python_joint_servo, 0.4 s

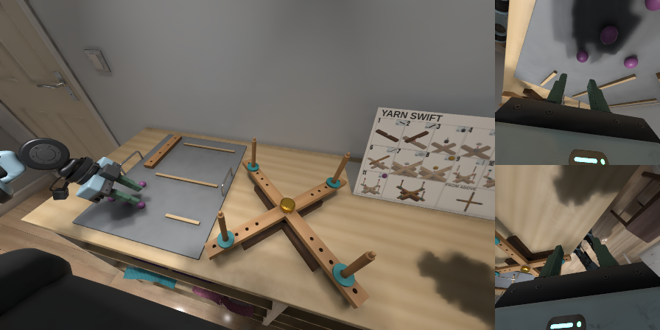R joints 122 76 -74 109 113 -111 -93, 392 -393 231, -16 18 -97, -73 -68 0, 56. L joints 140 95 -120 113 107 -62 131, 417 425 80, 25 -44 -86, 88 48 1, 40. Torso joints 399. Base. Head 14 43. Camera 197 20 489, 71 17 -68, 24 -97 0
right.servo_j([2.126, 1.332, -1.284, 1.904, 1.968, -1.929, -1.631])
right.gripper.move(0.056)
left.servo_j([2.435, 1.663, -2.089, 1.975, 1.876, -1.082, 2.279])
left.gripper.move(0.040)
torso.move(0.399)
base.move(0.000, 0.000, 0.000)
head.move(0.240, 0.748)

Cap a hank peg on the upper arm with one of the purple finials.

left.servo_j([2.433, 1.670, -2.084, 1.972, 1.877, -1.089, 2.272])
head.move(0.237, 0.746)
